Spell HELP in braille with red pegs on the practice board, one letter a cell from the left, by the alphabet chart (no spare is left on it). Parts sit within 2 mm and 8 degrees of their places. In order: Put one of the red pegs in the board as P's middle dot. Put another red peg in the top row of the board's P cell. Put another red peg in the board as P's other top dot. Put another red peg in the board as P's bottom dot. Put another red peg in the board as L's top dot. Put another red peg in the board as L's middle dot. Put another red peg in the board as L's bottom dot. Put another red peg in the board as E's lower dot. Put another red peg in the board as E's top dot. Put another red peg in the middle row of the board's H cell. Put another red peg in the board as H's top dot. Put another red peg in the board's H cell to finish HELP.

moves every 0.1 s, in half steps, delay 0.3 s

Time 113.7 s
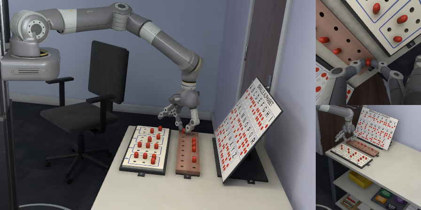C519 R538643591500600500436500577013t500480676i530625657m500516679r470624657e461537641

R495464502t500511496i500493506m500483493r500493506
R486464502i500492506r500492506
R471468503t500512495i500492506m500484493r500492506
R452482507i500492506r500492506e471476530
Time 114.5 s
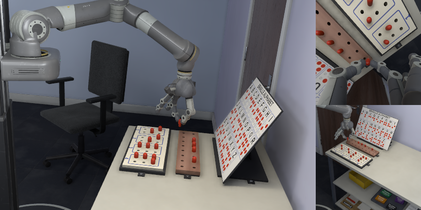C519 R529632592500600500436500577009t500481675i530611667m500514678r470612667e454527648

R428504508i500492504r500492504
R448518505
R467532503
R481530502i500497501r500496501
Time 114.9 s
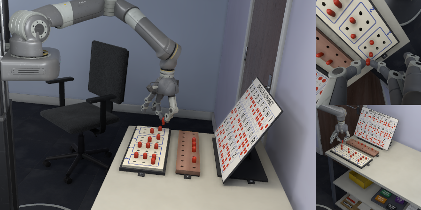C519 R511632593501600500436501577009t500481675i530602673m500514678r470602673e444522655

R491518500
R497508501
hold
hold
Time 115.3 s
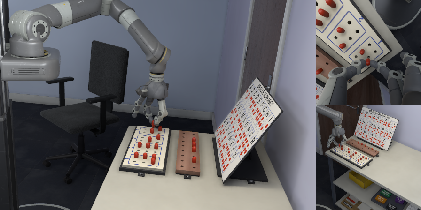C519 R505638594500600500436500577009t500481675i530596676m500514678r470595676e443524657

hold
R501500498
R501504498
R500508500
R500508500
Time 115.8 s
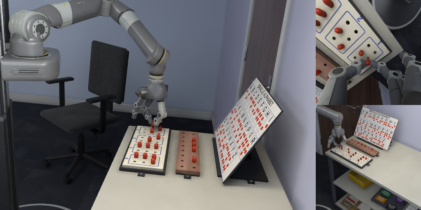C519 R505638594500600500436500577009t500481675i530595676m500514678r470594676e443524657

R500508500
R500510500
R500510500
R500510500
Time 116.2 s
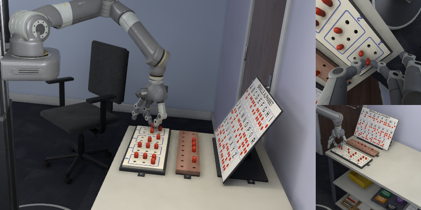C519 R505640594500600500436500577009t500481675i530595676m500514678r470594676e444525657

R500508500t500506498m500492497
R500506500t500499500m500499500
Rt500498500m500501500
R500502500t500497500m500502500
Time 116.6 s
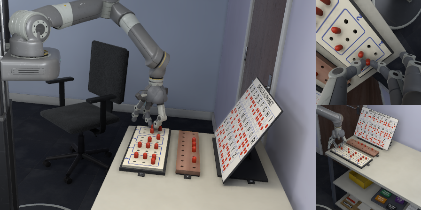C519 R505642594500600500436500577009t500481675i530595676m500514678r470594676e444527657

Rt500496500m500503500
Rt500495500i500508496m500506500r500509496
Ri500516491m500506500r500519490
Rt500499500i500517490m500504500r500518490
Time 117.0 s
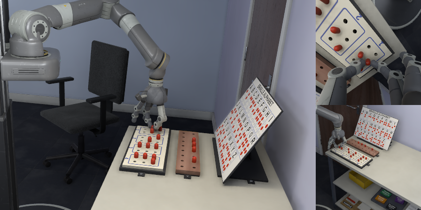C519 R505643594500600500436500577014t500479675i530595676m500516678r470594676e445527657

R500494500i500516490r500516490
R500486500i500512491r500513491
R500476500i500510492r500511492
R500462500i500508494
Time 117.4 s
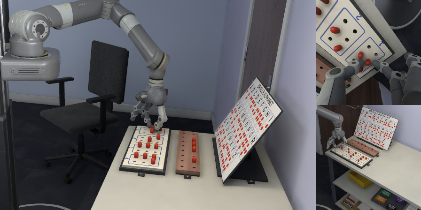C519 R505643594500600500436500577024t500475676i530610667m500522678r470611667e444527657

R498450495t500491500m500509500r500503497
R492440485t500483500m500517500
R490434479t500478500m500522500r500502498
R489434477r500504496
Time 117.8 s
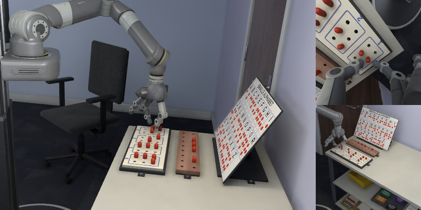C519 R505636594500600500436500577024t500476676i530624658m500522678r470623659e443521657

R487430469r500504496
R479422453
R474424442r500504496
R472436436r500503497
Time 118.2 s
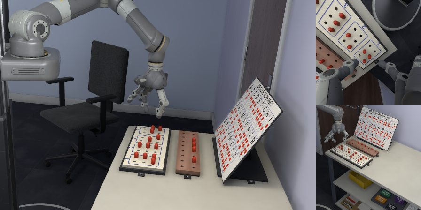C519 R503621589500600500436500577065t500456676i530625657m500544678r470622660e440510654

R474452437
R474464442
R476474450
R484484461r500503497
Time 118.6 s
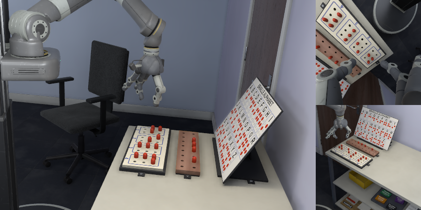C519 R497606576501600500436500577069t500453676i530624657m500545678r470621660e439498647

R490492475
hold
R498500499r500503497
hold
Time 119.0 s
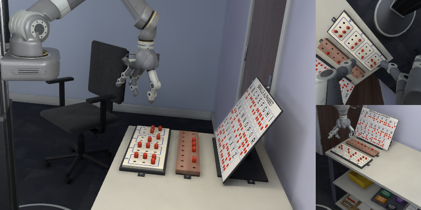C519 R492600566500600500436500577069t500453676i530624657m500545678r470621661e441495642

hold
Rr500503497
hold
Rr500503497
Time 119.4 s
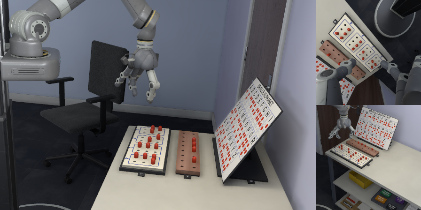C519 R492600565500600500436500577069t500453676i530624657m500545678r470618663e441495642

Rr500503497
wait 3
Rr500506495
hold
hold
Rr500505496
Rr500505496
Rr500505496
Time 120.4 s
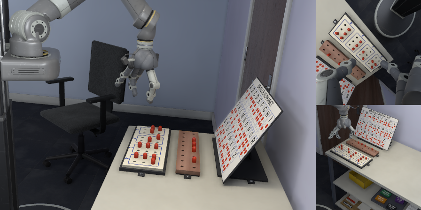C519 R492600566500600500436500577069t500453676i530624657m500545678r470618663e441495642

Rr500504496
